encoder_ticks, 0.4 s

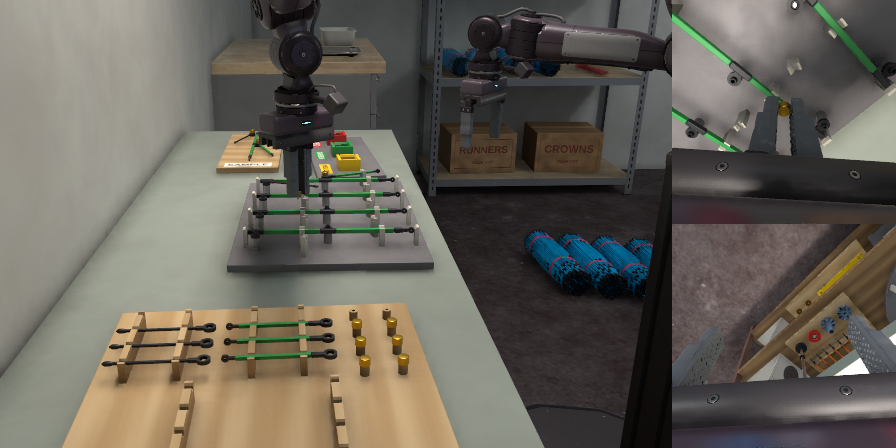R joints -17 5 -15 114 1 -97 14, 352 -148 81, 0 0 -100, 0 100 0, 110. L joints 71 65 -103 97 -61 -12 108, 412 345 83, 0 1 -100, 21 98 1, 10. Torso joints 818. Base. Camera -298 1130 412, 59 -73 -35, -78 -63 0
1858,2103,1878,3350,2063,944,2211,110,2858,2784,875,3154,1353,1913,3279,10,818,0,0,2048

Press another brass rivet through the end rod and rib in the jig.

1858,2103,1878,3351,2063,944,2212,110,2863,2563,931,2919,1294,1957,3507,0,818,0,0,2048
